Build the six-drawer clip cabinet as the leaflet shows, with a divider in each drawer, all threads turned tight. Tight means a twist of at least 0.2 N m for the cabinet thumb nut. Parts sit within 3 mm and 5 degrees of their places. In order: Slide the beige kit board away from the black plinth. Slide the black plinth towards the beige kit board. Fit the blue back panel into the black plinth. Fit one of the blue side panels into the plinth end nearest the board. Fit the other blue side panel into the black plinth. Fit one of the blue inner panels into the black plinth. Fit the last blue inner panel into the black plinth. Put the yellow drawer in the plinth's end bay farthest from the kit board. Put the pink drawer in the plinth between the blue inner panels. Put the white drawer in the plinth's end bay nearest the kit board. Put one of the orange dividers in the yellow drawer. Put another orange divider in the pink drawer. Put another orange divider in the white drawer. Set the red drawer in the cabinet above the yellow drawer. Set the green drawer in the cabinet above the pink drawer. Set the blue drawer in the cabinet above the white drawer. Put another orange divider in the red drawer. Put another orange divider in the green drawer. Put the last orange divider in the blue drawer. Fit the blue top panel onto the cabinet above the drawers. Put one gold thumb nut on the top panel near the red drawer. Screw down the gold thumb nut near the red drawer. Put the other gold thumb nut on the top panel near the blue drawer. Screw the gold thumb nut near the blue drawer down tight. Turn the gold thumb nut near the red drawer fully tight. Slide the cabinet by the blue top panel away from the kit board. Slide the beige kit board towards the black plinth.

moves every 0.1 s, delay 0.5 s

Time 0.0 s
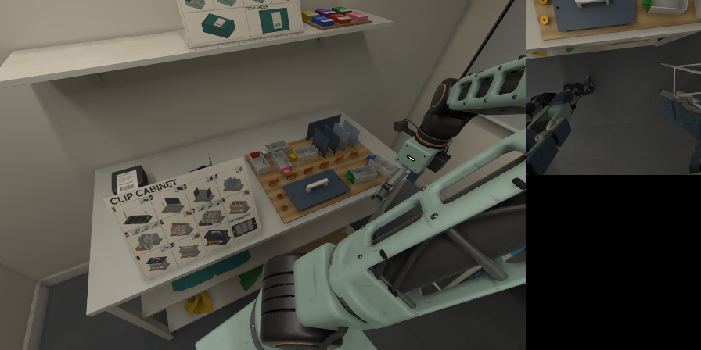C547 R590625350499600500583500556138e560515277 E466547

hold
B500499500
B500496499
B501493498
B502489497
B502485496
B502482495
B503479495
B503476494
B503473493
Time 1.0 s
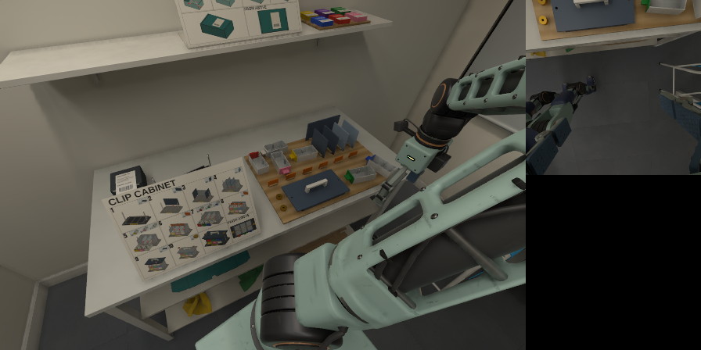C547 R590625350500600500583500556138e560515278 E466547

B504471492
B504469492
B504466491
B504464491
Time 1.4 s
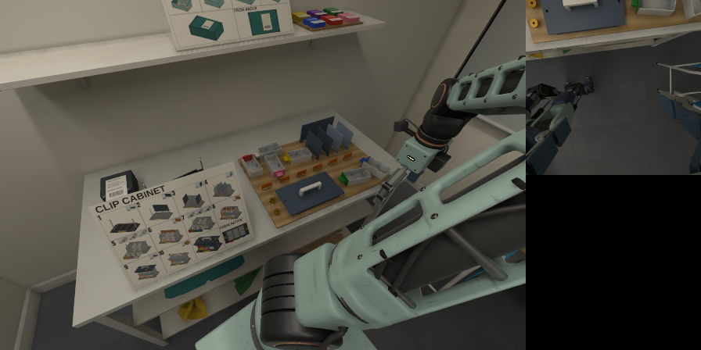C547 R590625350500600500583500556138e561515278 E466547

B505464491
B505463490
B505461490
B504461490
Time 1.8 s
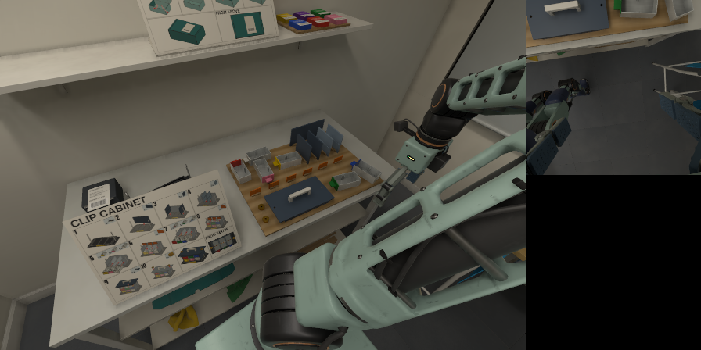C547 R591625350500600500583500556138e560515278 E466547

B504461490
B505462490
B505462490
B505463490
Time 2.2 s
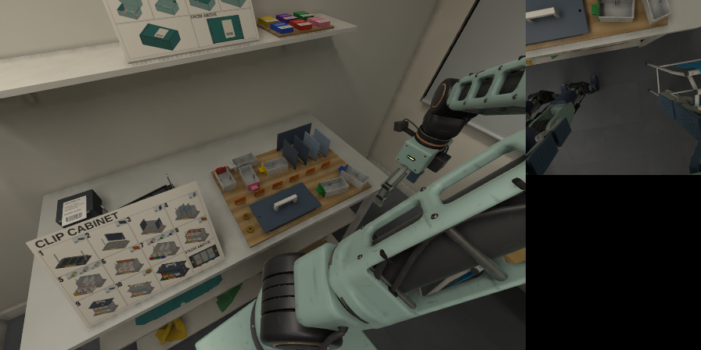C547 R590625350499600500583500556138e560515277 E466547

B504464491
B504466491
B504469492
B504471492
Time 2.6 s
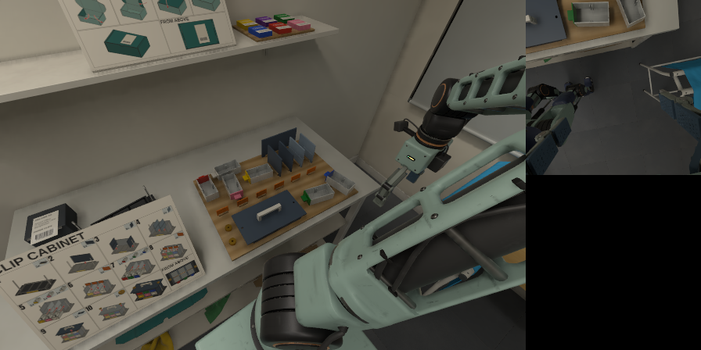C547 R590625350499600500583501556138e561515279 E466547

B503473493
B503476494
B503479495
B502482495
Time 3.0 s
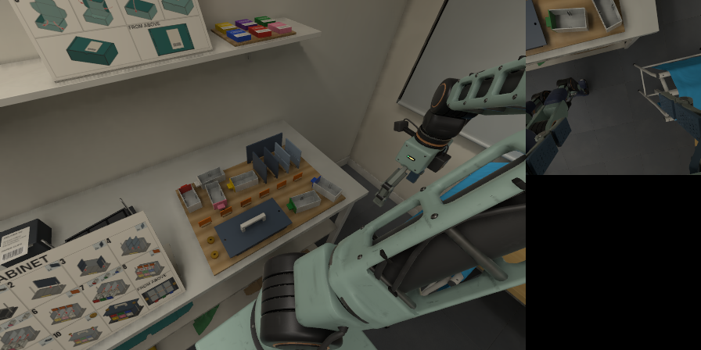C547 R590625350499600500583501556138e561515278 E466547

B502486496
B501490497
B501493498
hold
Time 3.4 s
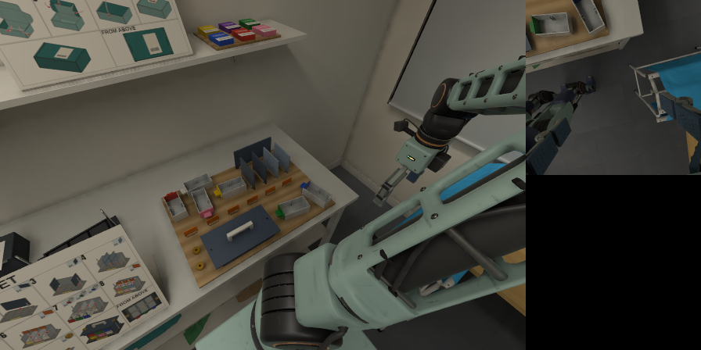C547 R590625350499600500583501556138e560515278 E466547

hold
hold
hold
hold
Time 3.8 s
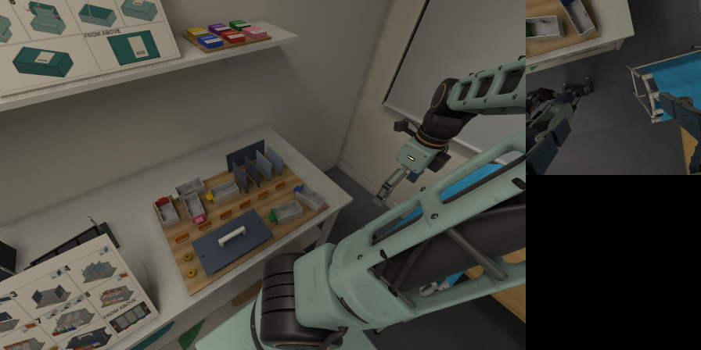C547 R590625350499600500583501556138e560515277 E466547

R500501500
R500507500e500507500
R500515500e500515500
R500519500e499520500
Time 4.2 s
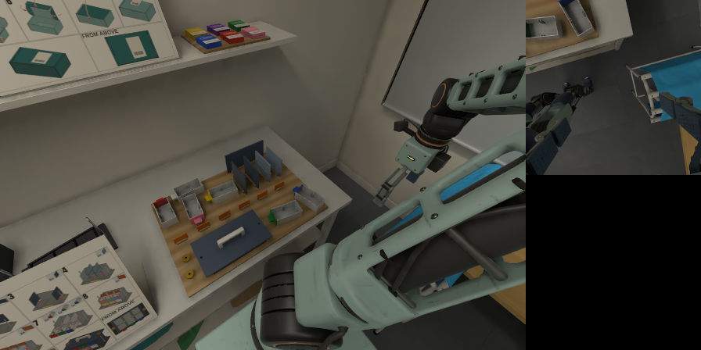C547 R590625350499600500583500556138e560515278 E466547

R500518500e499519500
R500512500e500513500
hold
hold
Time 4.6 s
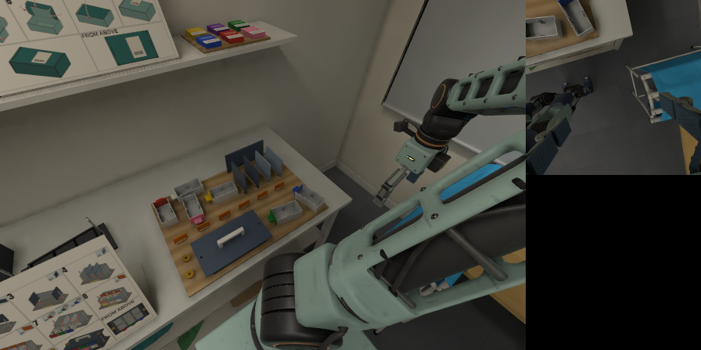C547 R590626350499600500583500556138e560515278 E466547

hold
hold
E501500
E514500
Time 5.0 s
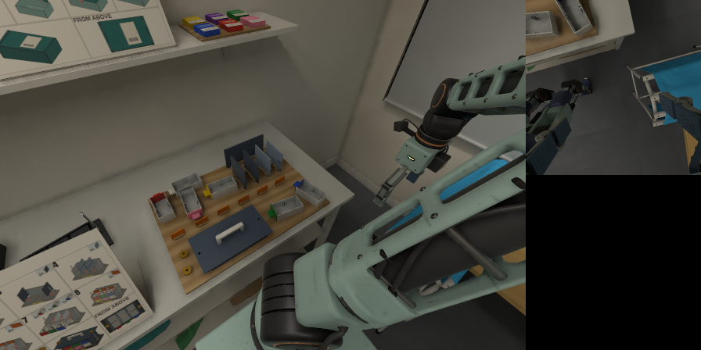C547 R590625350499600500583501556138e560515277 E466547

E540500
E568500
E581500
E570500
hold
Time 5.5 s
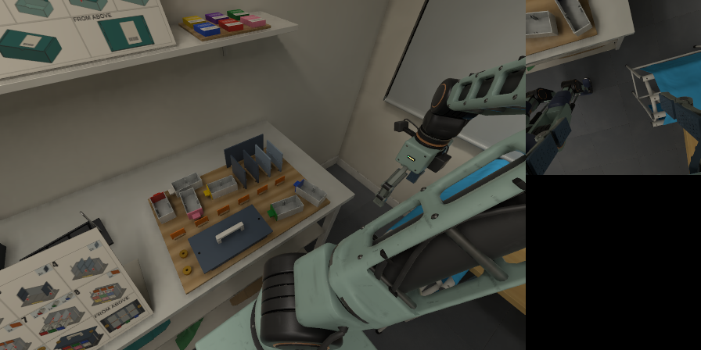C547 R592625349499600500584500555138e560515277 E467547

hold
hold
hold
hold
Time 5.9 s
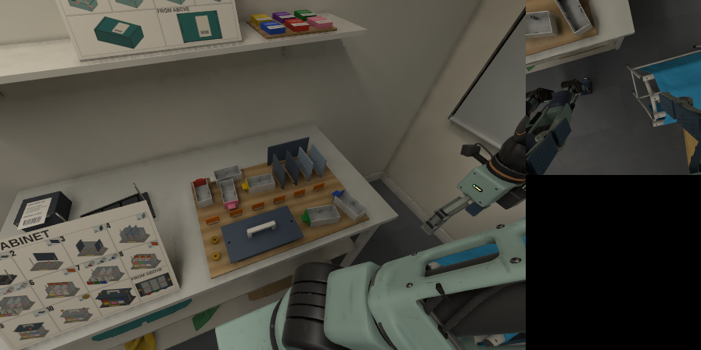C547 R624625313499600500597500525138e572515255 E486547

hold
hold
R493503508500495500460
R484506517500490500460
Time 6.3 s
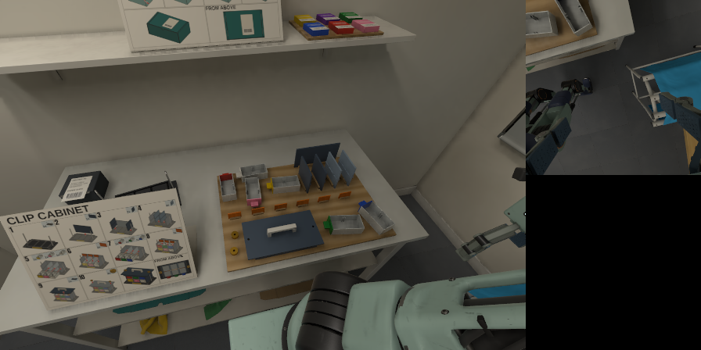C547 R628625307499600500598500521138e572515252 E488547

R473511529500484500460
R466514537500479500460
R461516542500475500460e510505516
R460516543500474500460e513507518
R460516543501474500460e514508522
R459516545501474500460e515510526
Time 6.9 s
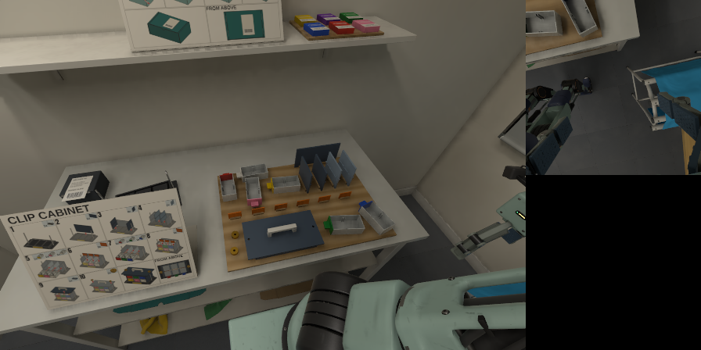C547 R623627312500600500595500531124e573515254 E488547

R459516544500474500470e516513530
R458517544500474500500
R459517544501474500500
R460516544501474500500
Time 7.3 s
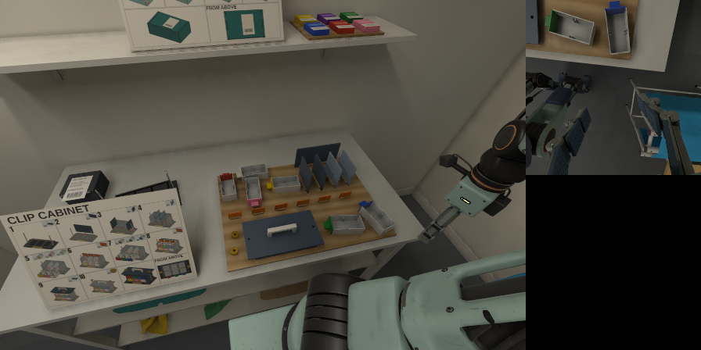C547 R606634330500600500577500564067e578518263 E488547

R459516545501474501500
R460517544500475501500e508524543
R459517543501474500500e505527545
R461519542501475500500
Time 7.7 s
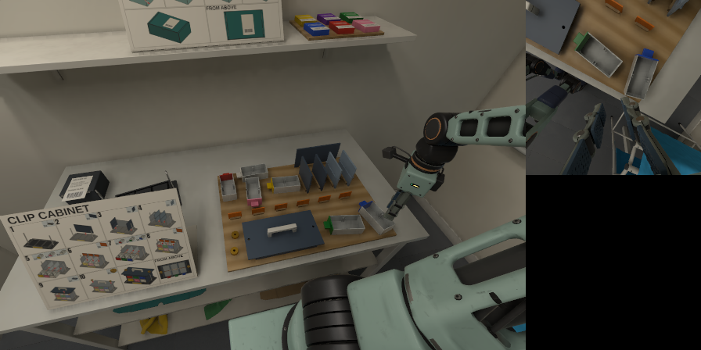C547 R588641349500600499547500588030e584524278 E488547

R466527536501479500500
R475536527501484500500
R487534515501491500500
R495525506501497500500
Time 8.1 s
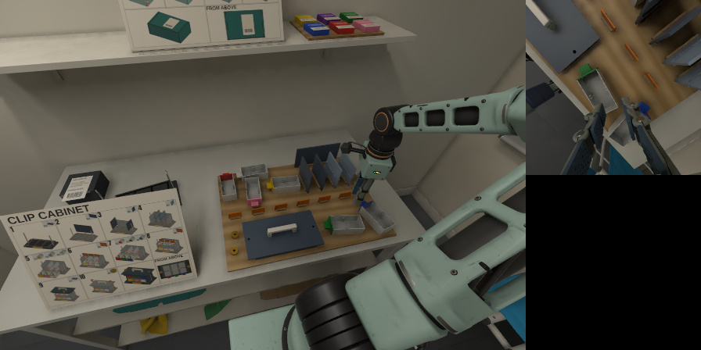C547 R569649371500600499504501600030e588534298 E488547

R499513501501499500500
R501504500
hold
hold
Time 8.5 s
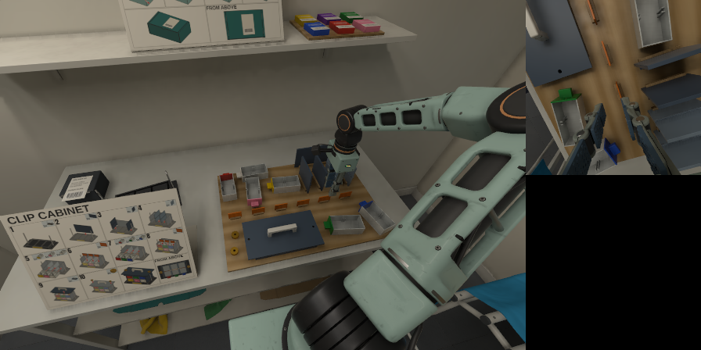C547 R558661382500600499480501598030e586546314 E488547

R500507501e503506502
R499515502500501500500e503511506
R499520502
R500520501
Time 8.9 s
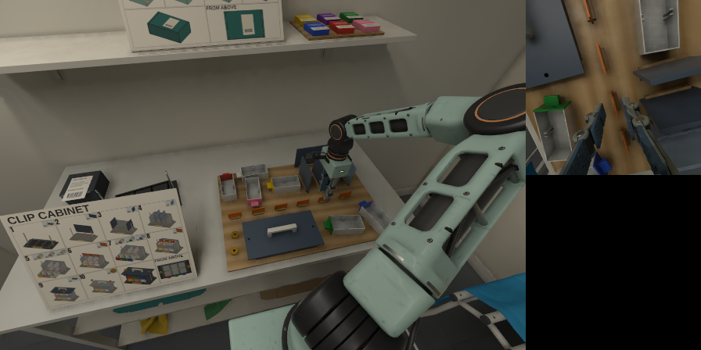C547 R557666383500600500478500598030e587548316 E488547

R500518500
R500516500
R499509500
hold
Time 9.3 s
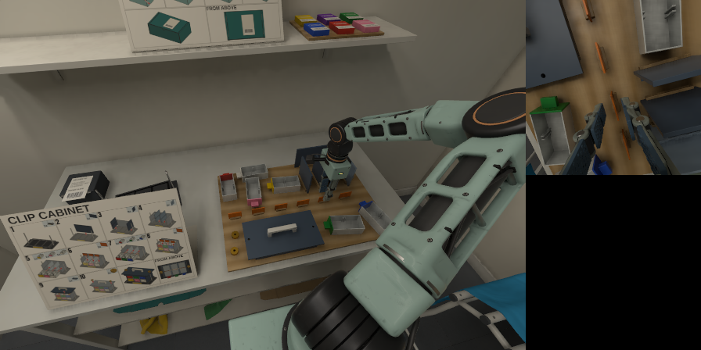C547 R557672384500600500479500598030e587552318 E488547

hold
R501500500500500500470
hold
hold
